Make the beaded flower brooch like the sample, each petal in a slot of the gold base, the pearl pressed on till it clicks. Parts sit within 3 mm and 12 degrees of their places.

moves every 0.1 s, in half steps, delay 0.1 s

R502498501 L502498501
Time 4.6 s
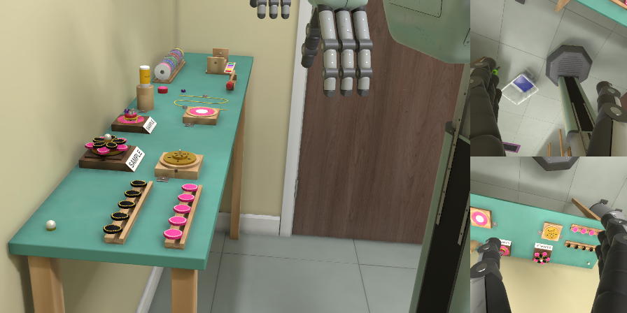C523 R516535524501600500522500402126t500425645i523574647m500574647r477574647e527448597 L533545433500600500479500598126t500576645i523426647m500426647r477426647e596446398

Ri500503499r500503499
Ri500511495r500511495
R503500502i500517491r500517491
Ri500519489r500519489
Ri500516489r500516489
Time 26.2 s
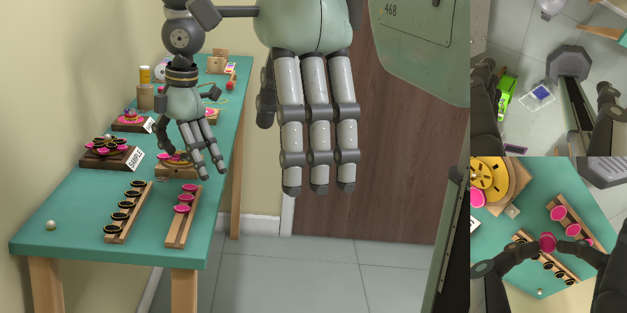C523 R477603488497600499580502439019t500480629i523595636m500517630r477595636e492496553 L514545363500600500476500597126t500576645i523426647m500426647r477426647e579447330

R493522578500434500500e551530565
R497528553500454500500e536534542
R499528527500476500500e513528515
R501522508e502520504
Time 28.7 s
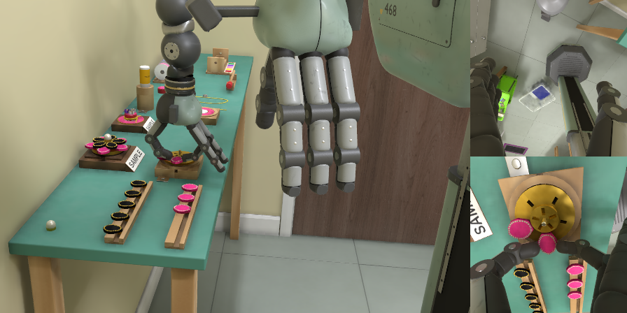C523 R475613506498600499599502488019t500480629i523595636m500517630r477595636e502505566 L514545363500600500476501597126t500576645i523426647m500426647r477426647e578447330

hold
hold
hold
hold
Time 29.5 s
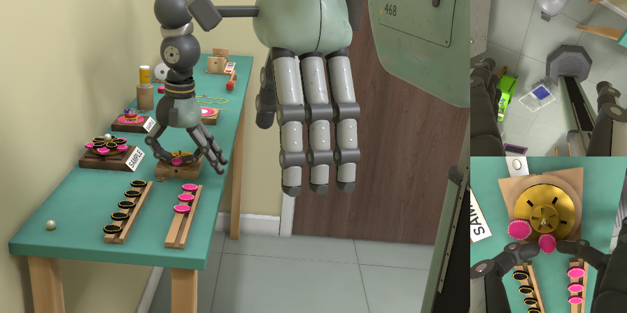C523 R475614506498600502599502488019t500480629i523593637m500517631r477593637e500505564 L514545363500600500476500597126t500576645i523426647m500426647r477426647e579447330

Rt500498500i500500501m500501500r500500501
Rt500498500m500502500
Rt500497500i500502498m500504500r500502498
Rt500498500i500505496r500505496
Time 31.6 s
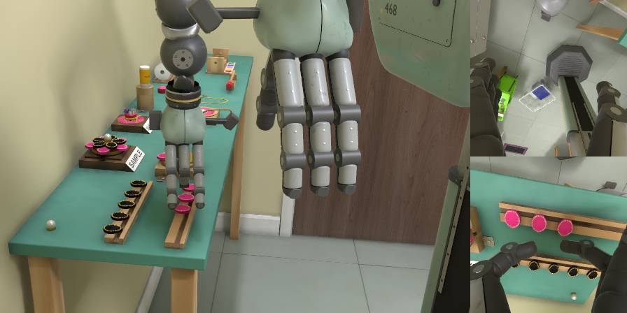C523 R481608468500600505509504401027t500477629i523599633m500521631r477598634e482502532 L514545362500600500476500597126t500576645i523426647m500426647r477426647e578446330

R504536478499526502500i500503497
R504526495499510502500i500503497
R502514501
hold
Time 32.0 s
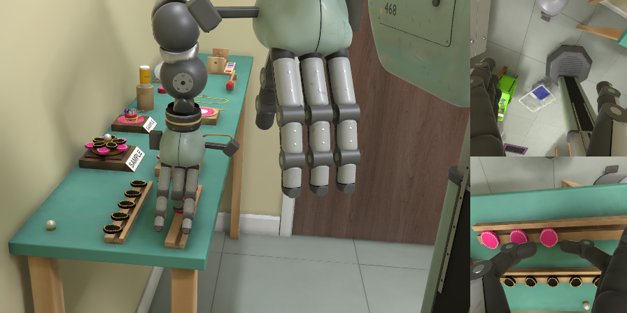C523 R482615464500600505492505400027t500477629i523599632m500521631r477598634e480509525 L514545362500600500476500597126t500576645i523426647m500426647r477426647e578446330

R502500501500500500500
hold
hold
R502504501
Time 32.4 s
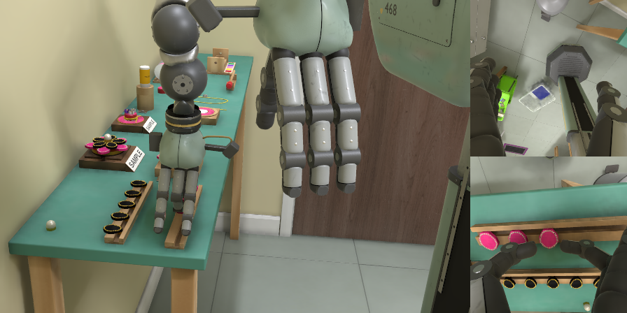C523 R482615464500600505492505400027t500477629i523599632m500521631r477598634e480509525 L514545362500600500476500597126t500576645i523426647m500426647r477426647e578446330

R499508502500502500500
R499512502
R500510500
R502506501
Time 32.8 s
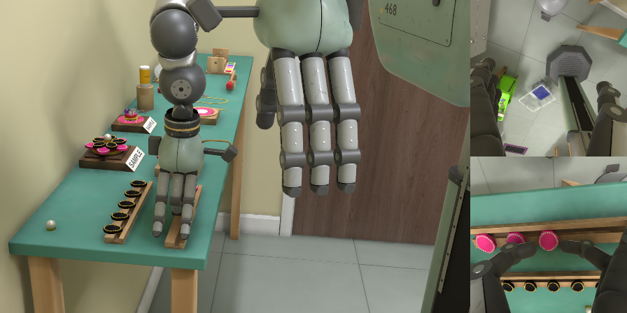C523 R481617464500600505491505401027t500477629i523599632m500521631r477598634e480510525 L514545363500600500476500597126t500576645i523426647m500426647r477426647e578446330

R502504501i500505495
Ri500506495
hold
Ri500505495
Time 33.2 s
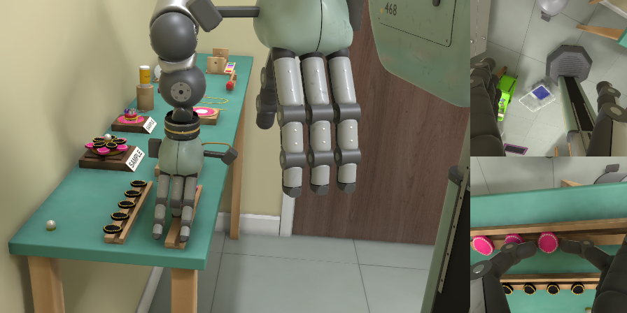C523 R481618464500600504491504400027t500477629i523603629m500521631r477598634e480511525 L514545363500600500476500597126t500576645i523426647m500426647r477426647e578446330

Ri500499500
Rt500502500i500498502m500498500
Rt500505500m500495500
hold
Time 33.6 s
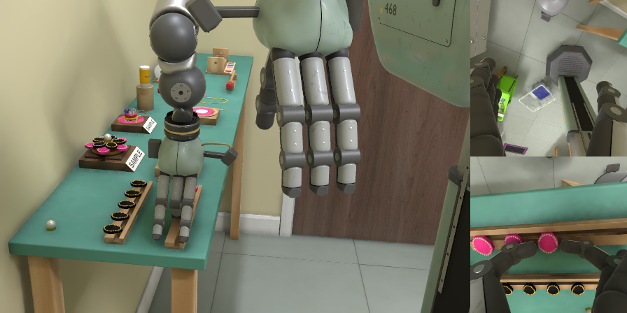C523 R481618464500600505491505401025t500477629i523604628m500520631r477598634e480511525 L514545362500600500476500597126t500576645i523426647m500426647r477426647e578446330

Rt500504500m500495500
Rt500499499m500498499
Rt500501498i500497502m500496497r500503498
Ri500495504r500500499
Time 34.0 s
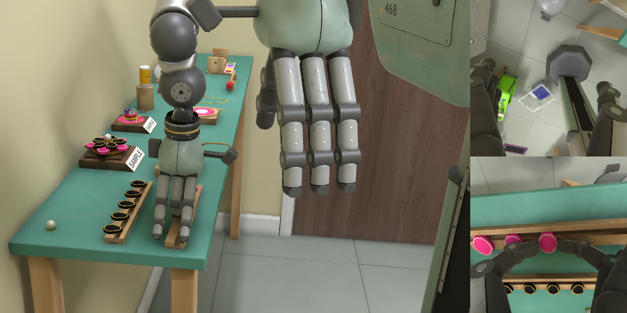C523 R481618464500600505491505401020t500479629i523603629m500517631r477598633e480511525 L514545363500600500476500597126t500576645i523426647m500426647r477426647e578446330

Rt500503499i500494505m500496499r500498502
Ri500494505r500495504
Ri500494505r500494505
Rt500503499i500494505r500496503
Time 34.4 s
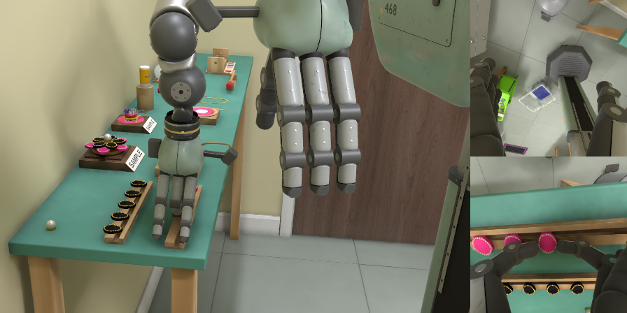C523 R481618464500600504491504400019t500480629i523600632m500517630r477595635e480511525 L514545362500600500476500597126t500576645i523426647m500426647r477426647e578446330

R502498504
R501482506500498500500i500494505m500496499r500500499
R501464508500490500500
R502450524502460501500e504458521
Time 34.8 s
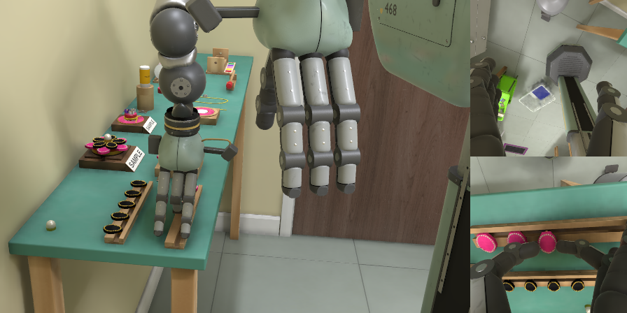C523 R481616464500600504492504400018t500480629i523595635m500516631r477590639e480510526 L514545362500600500476500597126t500576645i523426647m500426647r477426647e578446330

R506448542502428501500e511452539
R506456555500410500500e519458557
R505468559500404500500e524468567
R504478561497402500500e532476567
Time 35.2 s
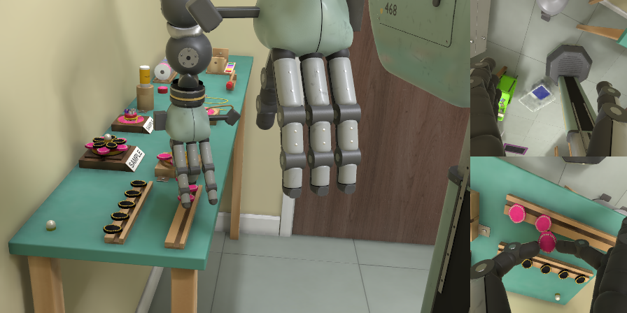C523 R482606473498600503545504411018t500480629i523593637m500516631r477589640e483501535 L514545362500600500476500597126t500576645i523426647m500426647r477426647e579446330

R504484561498402499500
R503488558500402500500
R503492558500400500500
R505496559498400499500e542496563
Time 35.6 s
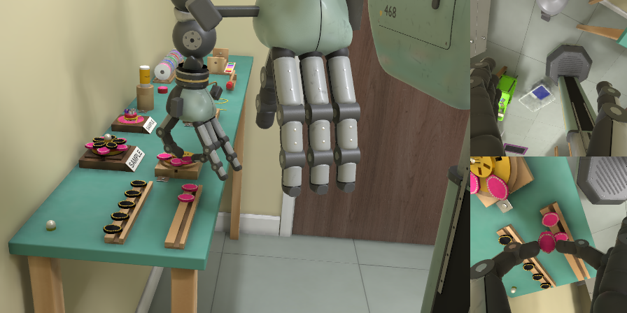C523 R482603486497600499593503464018t500480629i523593637m500516631r477589640e490498550 L514545363500600500476500597126t500576645i523426647m500426647r477426647e579447330

R505498559500400497500e540494553
R503500558500400497500e541502554
R503504558500402497500e542520550
R505508556501404498500
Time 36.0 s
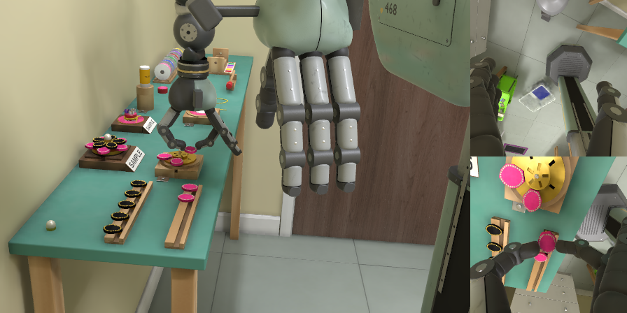C523 R483603499500600496593501536018t500480629i523593637m500516631r477589640e500497563 L514545363500600500476500597126t500576645i523426647m500426647r477426647e578446330

R504512554501408498500
R503516545501424498500
R503522535501440498500t500503499m500496498
R503524520500460500500
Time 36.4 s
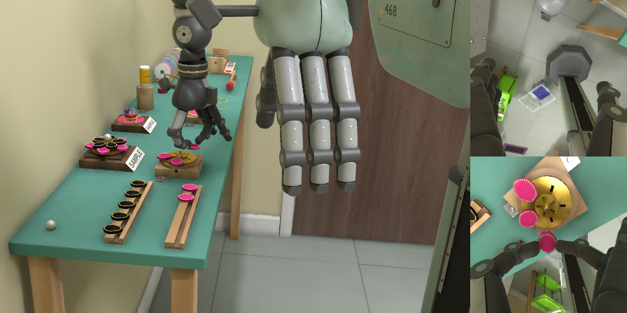C523 R483606510504600497555500584018t500480629i523593637m500516631r477589640e507501571 L514545363500600500476500597126t500576645i523426647m500426647r477426647e579447330

R502522507500482500500e500520503
R503514502500494500500e500516503
hold
hold
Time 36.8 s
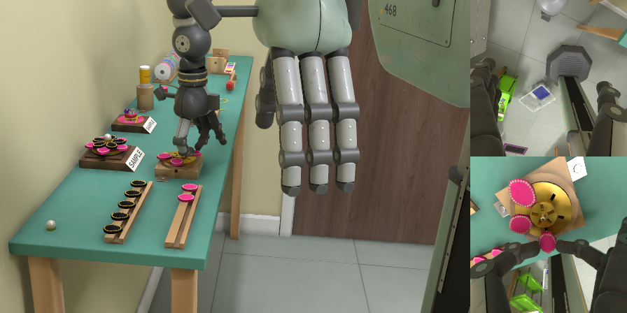C523 R483610512504600497543501590018t500480629i523593637m500516631r477589640e508504572 L514545363500600500476501597126t500576645i523426647m500426647r477426647e578447330

hold
R501502498500498500500
R501506498
R501508498500498503500
hold
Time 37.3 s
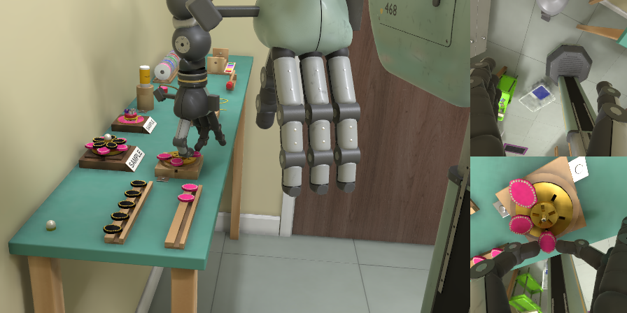C523 R483611511504600497542501591018t500480629i523593637m500516631r477589640e508504572 L514545363500600500476500597126t500576645i523426647m500426647r477426647e578446330

R503502500
R503502500500500500500
R502504501502500501500
R500504500502500504500
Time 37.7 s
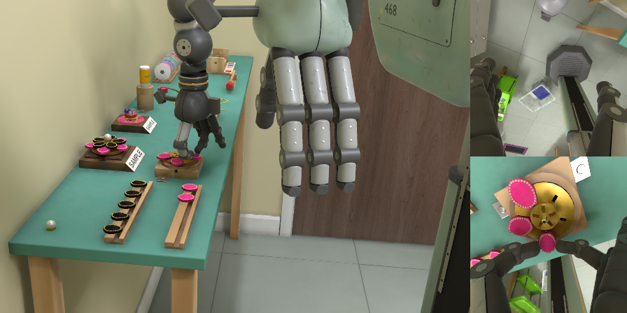C523 R483612511503600498542501591018t500480629i523593637m500516631r477589640e508505572 L514545363500600500476500597126t500576645i523426647m500426647r477426647e578446330

R501506498502500507500
R503504500502500507500
R503502500502500504500
R503500500
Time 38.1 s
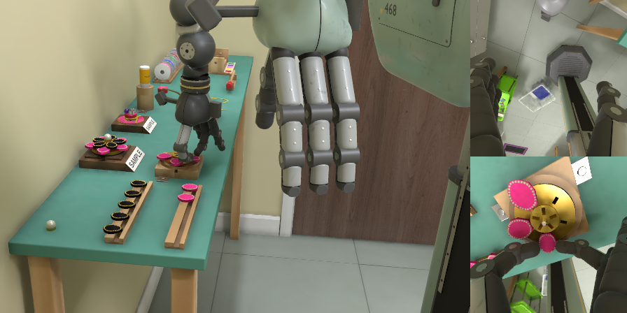C523 R483613511500600499542501591018t500480629i523593637m500516631r477589640e507505571 L514545363500600500476500597126t500576645i523426647m500426647r477426647e578446330

hold
hold
Rr500504497
Rt500501500m500499500r500501499
Rt500499500m500501500r500501500
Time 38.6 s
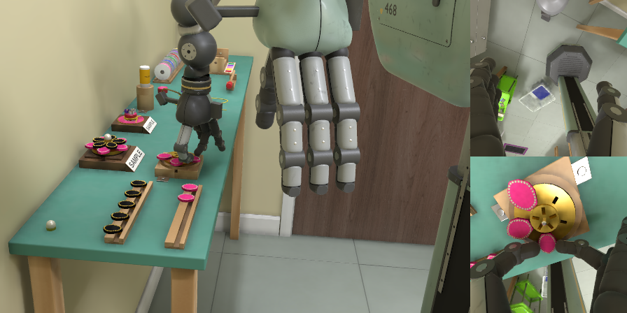C523 R483614511499600500542501591018t500480629i523593637m500516631r477589640e507505571 L514545363500600500476500597126t500576645i523426647m500426647r477426647e578446330

hold
Rt500498500m500502500
Rt500498500r500501500
Rt500496500i500501500m500504500
